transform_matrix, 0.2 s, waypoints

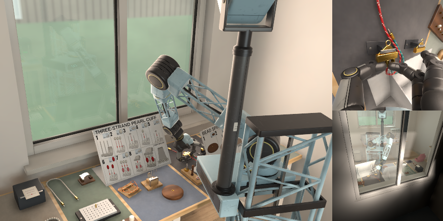R 606 118 42, 20 -48 -85, 34 -78 52, 2, tips 0 -15 158, 30 95 176, 0 11 161, -30 96 176. Camera -957 645 1054, 89 -21 -40, -21 -98 4
matrix: 0.920 0.337 0.198 0.606 0.391 -0.783 -0.485 0.118 -0.008 0.524 -0.852 0.042; gripper: 0.002; thumb: 0.000 -0.015 0.158; index: 0.030 0.095 0.176; middle: 0.000 0.011 0.161; ring: -0.030 0.096 0.176

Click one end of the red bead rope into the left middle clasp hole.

matrix: 0.920 0.338 0.198 0.606 0.391 -0.782 -0.485 0.118 -0.009 0.524 -0.852 0.042; gripper: 0.000; thumb: 0.000 -0.013 0.157; middle: 0.000 0.008 0.160; ring: -0.030 0.095 0.176
